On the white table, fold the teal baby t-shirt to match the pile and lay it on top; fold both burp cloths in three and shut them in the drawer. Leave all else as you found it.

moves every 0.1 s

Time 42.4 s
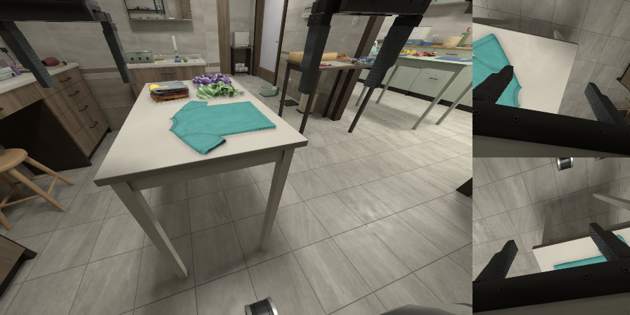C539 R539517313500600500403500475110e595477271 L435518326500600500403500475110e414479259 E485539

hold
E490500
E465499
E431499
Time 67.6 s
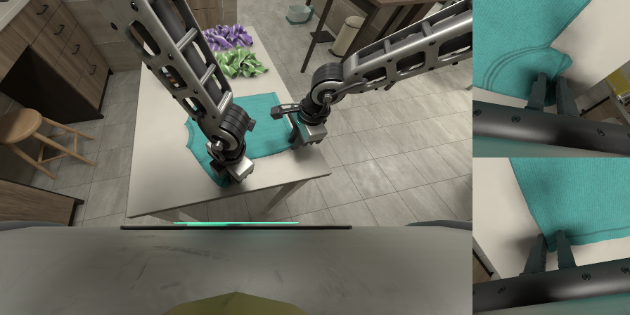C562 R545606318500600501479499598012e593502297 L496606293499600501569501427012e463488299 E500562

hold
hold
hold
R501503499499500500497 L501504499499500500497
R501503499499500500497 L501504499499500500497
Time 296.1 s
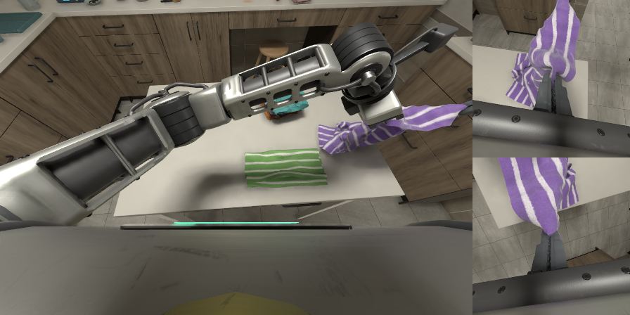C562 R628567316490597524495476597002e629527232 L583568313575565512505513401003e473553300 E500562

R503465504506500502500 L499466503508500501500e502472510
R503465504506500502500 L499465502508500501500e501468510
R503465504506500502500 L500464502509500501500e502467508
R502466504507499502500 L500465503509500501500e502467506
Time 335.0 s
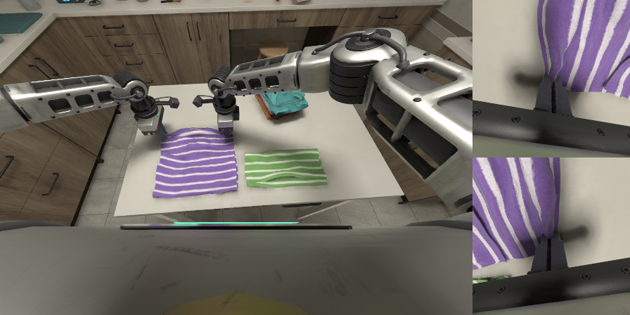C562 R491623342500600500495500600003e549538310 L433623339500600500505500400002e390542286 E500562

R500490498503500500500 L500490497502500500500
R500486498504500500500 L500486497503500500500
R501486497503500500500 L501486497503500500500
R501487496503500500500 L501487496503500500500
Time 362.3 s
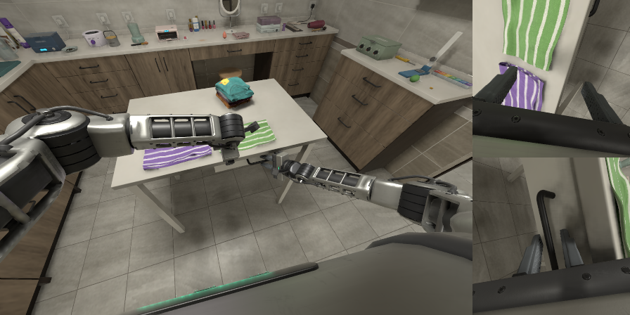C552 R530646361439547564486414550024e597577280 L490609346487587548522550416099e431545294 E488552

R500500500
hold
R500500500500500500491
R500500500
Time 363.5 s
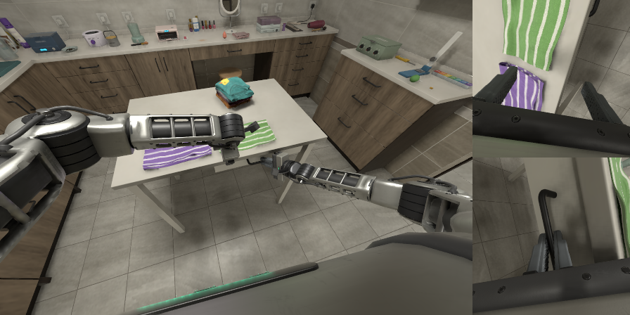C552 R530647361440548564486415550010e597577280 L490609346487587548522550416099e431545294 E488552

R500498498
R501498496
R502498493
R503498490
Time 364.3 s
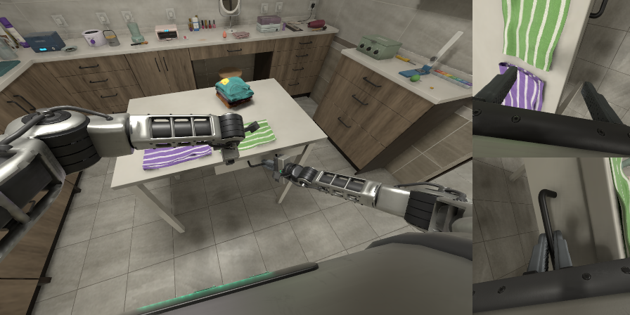C552 R531647357440548564485415550010e600578275 L490609346487587548522550416099e431545294 E488552

R505498483
R505498481
R505498480
R506498479
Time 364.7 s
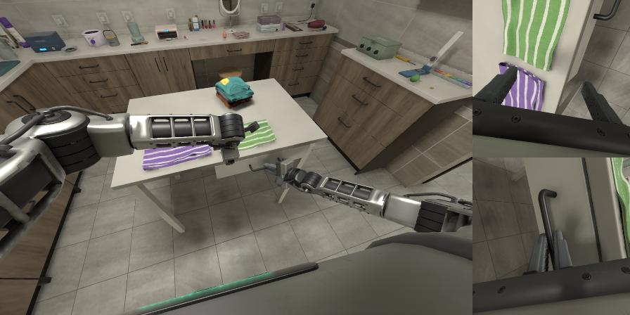C552 R533647351440548564485415550010e602579269 L490609346488587548522550416099e431545294 E488552

R506498478
R506498476
R507498475
R507498473
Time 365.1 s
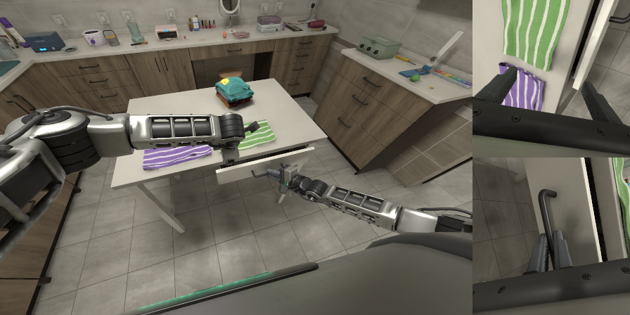C552 R535647343440548564486414550010e605579262 L490609346488587548522550416099e431545294 E488552

R508498472
R508498471500499501500
R508498470
R508498469e511491480
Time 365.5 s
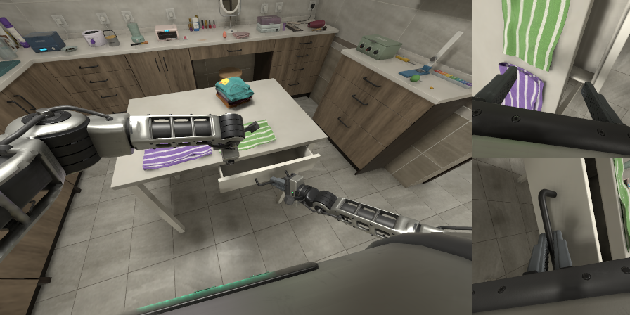C552 R538647333440547565486414550010e608578252 L490609346488587548522550416099e431545294 E488552

R509498467e511489480
R509498466e511489479
R509498467e510489480
R506498477e507491488
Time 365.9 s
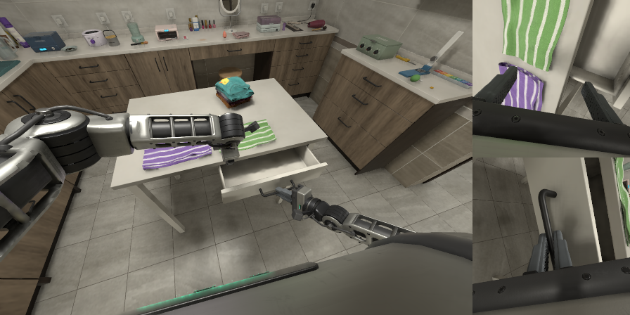C552 R541647322440547565486414549010e611575243 L490609346488587548522550416099e431545294 E488552

Re504494497
hold
hold
R502498489
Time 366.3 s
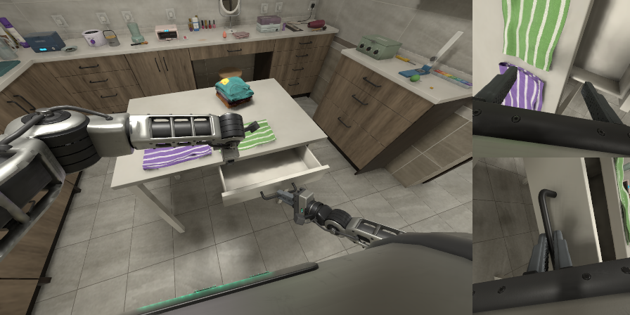C552 R542647319440547565486414549010e612574242 L490609346487587548522550416099e431545294 E488552

R504498484
R505498480
R505498480
R505498480
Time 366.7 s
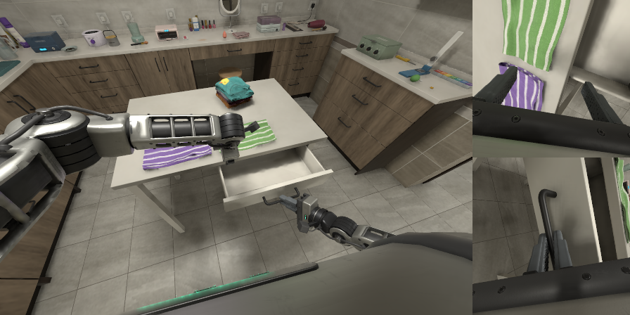C552 R544647313440547565486414549010e613572238 L490609346487587548522550416099e431545294 E488552

R504498482
R503498487
hold
hold
hold
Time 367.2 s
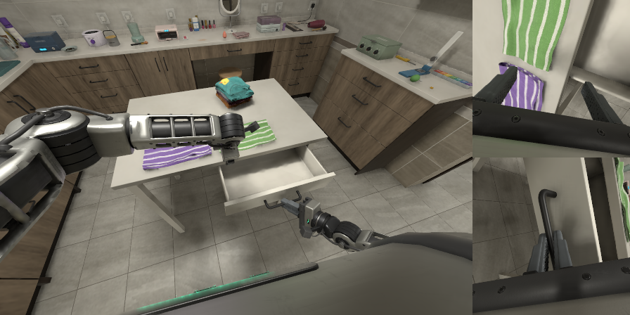C552 R544647310440547564486414549010e613571236 L490609346487587548522550416099e431545294 E488552

R502498489
R504498484
R504498482
R504498483
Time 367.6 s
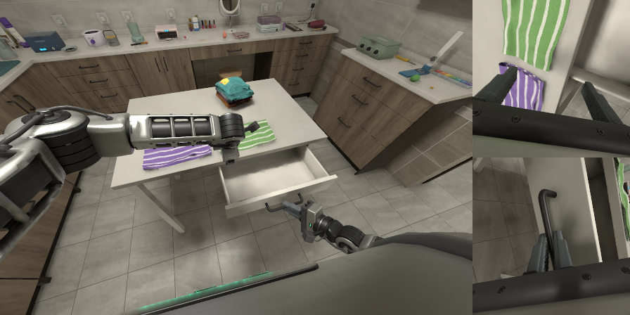C552 R545647307440547564486414549010e614570235 L490609346487587548522550416099e431545294 E488552

R504498483
R504498483
R503498487
hold
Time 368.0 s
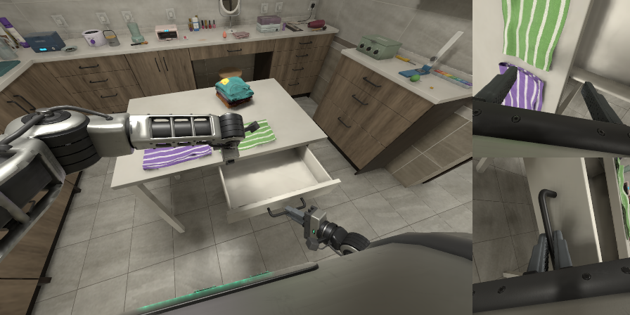C552 R547647302440547564486414549010e615568232 L490609346487587548522550416099e431545294 E488552

hold
R502498490
R503498485
R504498483
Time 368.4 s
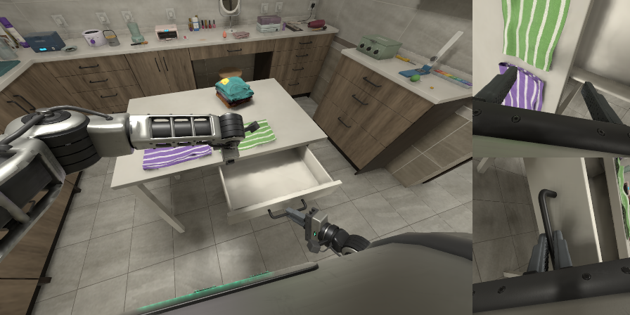C552 R547647300440547564486414549010e615567231 L490609346487587548522550416099e431545294 E488552

R504498483
R504498483
R504498484
R503498488
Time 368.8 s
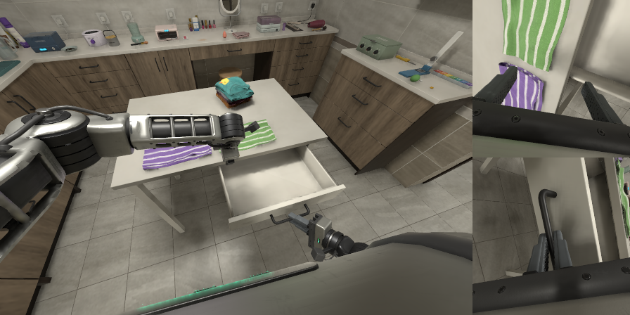C552 R548647296440547564486414549010e616565229 L490609346487587548522550416099e431545294 E488552

hold
hold
R500498496500500501510
R500498498500500501522
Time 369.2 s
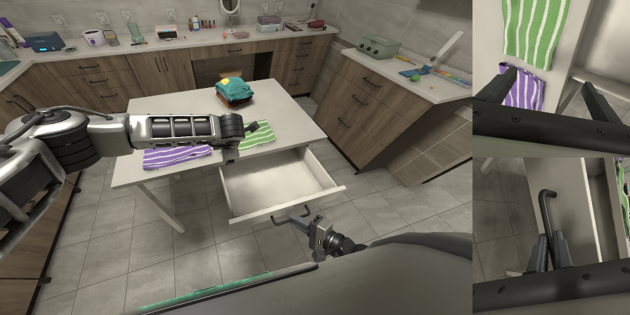C552 R548646295440547565486414549020e616565229 L490609346487587548522550416099e431545294 E488552

R500500499
hold
R501500499
R503498497500500500503
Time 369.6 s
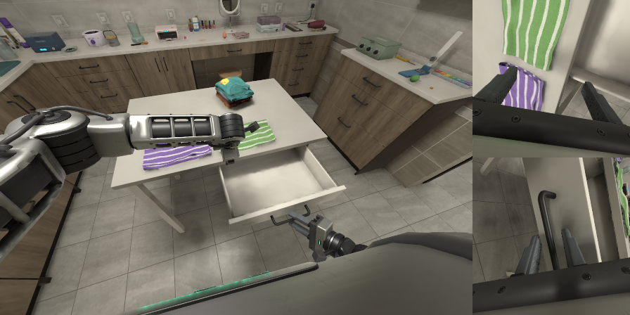C552 R549646295439547564486414549032e616565229 L490609346487587548522550416099e431545294 E488552

R505495495
R507494493
R509493490
R510492489
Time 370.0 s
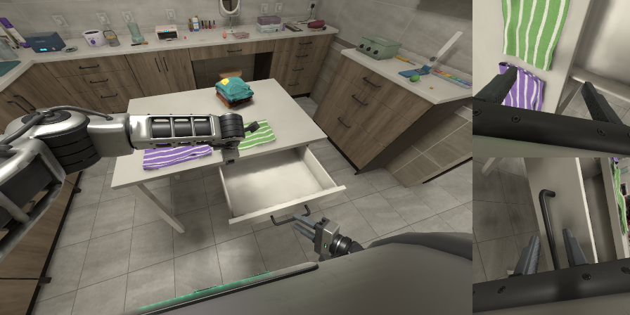C552 R551644293439547565486414549035e618560229 L490609346487587548522550416099e431545294 E488552

R506495493
hold
hold
R502488502495503495500
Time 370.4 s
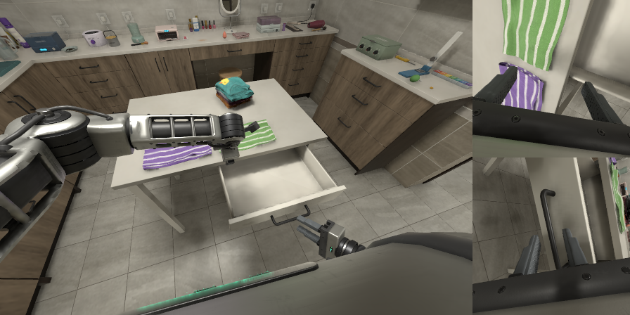C552 R553643290439547565486414549035e619558228 L490609346487587548522550416099e431545294 E488552

R504475502490507491500
R505472501489507490500
R506475503490507490500e458509433
R505477504490507490500e441525438
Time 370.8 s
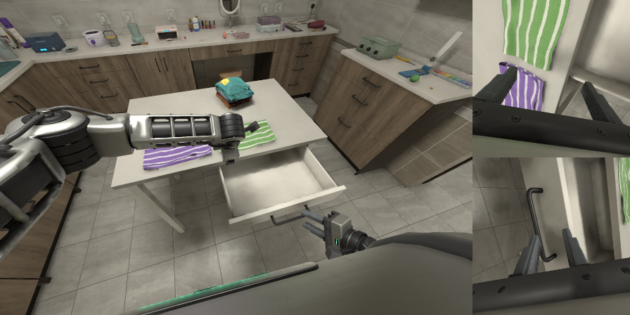C552 R555633291452562562481424562035e609556205 L490609346487587548522550416099e431545294 E488552

R504479504489507489500e443530458
R504485504488507488500e456531482
R504491505488508489508
R502494509492506492500
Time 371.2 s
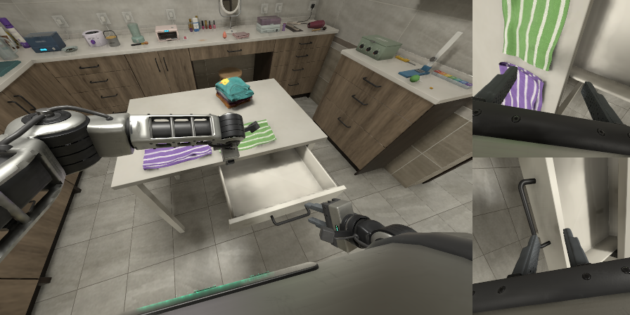C552 R557624293470578554477439576037e589569195 L490609346487587548522550416099e431545294 E488552

R498495514496503497506
R494497521
R492498528499499500507
R490498535
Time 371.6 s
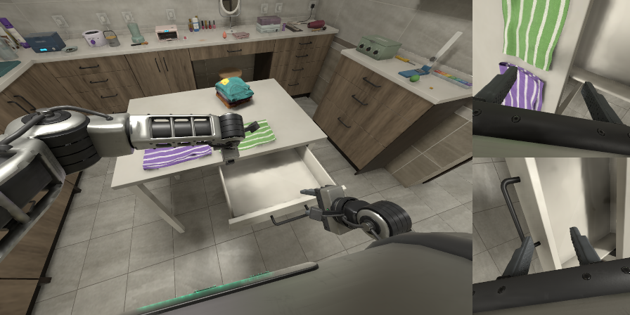C552 R555622303476583550477445580056e589580206 L490609346487587548522550416099e431545294 E488552

R489498540500500500506
R488498542500500501500e495527549
R488498544500500501507e492524551
R488498544e492518550
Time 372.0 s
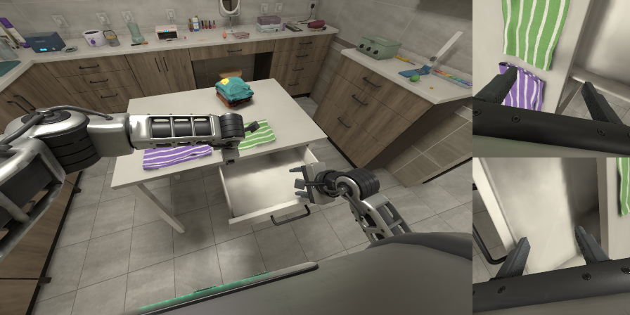C552 R551621319475583550477445580069e587592227 L490609346487587548522550416099e431545294 E488552

R488499542499499500506e491513548
R489499537e490509542
R490499533500500500504e490506535
R492499529e491503529 L500501500501500500500
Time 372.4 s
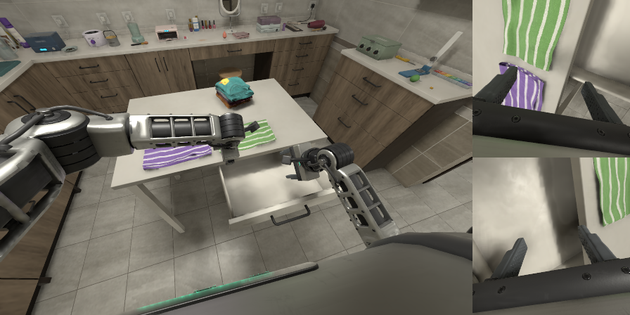C552 R545621338475584549477446581079e583596247 L490609346487587548522550416099e431545294 E488552

R494499525500500500505e492502525 L501502501501500499500
R494499523 L501503501501501498500
R495499522500500501504 L500504502502501498500
R495500521 L500507502
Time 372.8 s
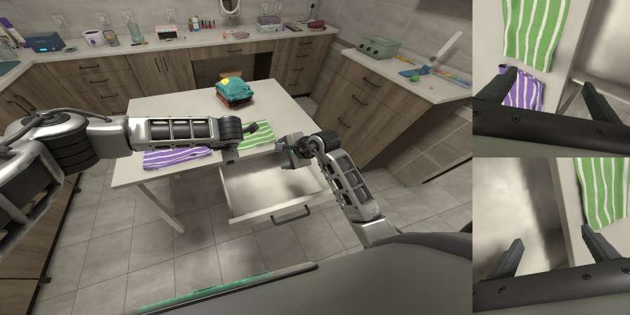C552 R543621349475584549477446581088e580596257 L490610347490586550523551417099e430546294 E488552

R496500520501500500504 L500509503502501499500
R497499519 L501510503502501498500
R497500518500500500504e492498516 L500510504
R498500517e491498515 L500511504501501499500
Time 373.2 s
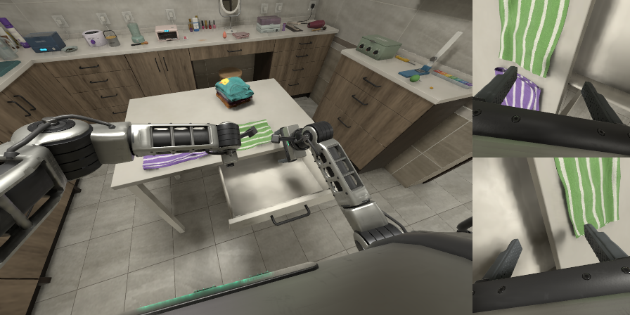C552 R541621358475583549477445581096e577596265 L490615348492585552523553418099e430549293 E488552

R499500516500500500504 L500512504502501498500
R499500514 L500512504502501498500
R499499513 L500512504502501499500
R499499508 L501508503501501499500
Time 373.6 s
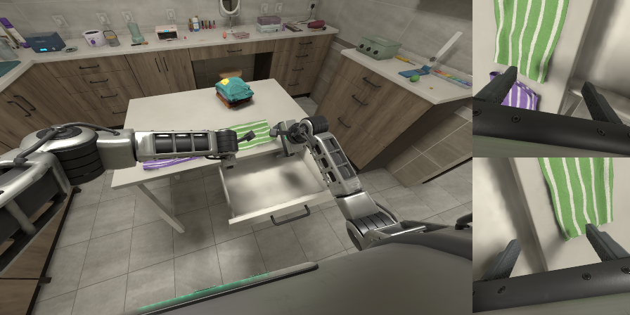C552 R541621364475583549477446581100e576594271 L490619350494584554523554419099e430552292 E488552

R499500503
L500500500
hold
hold
R500504503 L499504504501500500500
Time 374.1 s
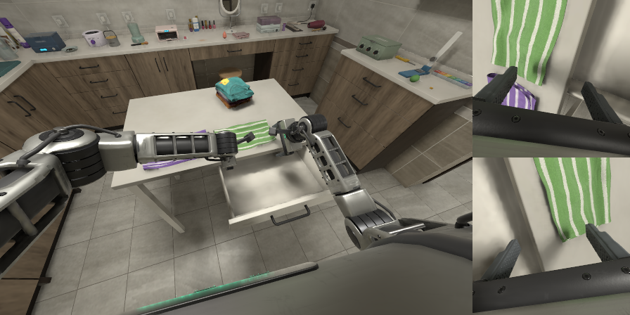C552 R540621365475583549477445581100e575594272 L490621350495583555523554419099e430552292 E488552

R498509508501500500500 L497509509
R497512510502500500500 L497512510501500501500
R498512509 L497512510502500501500
R498510507502500501500 L498511507
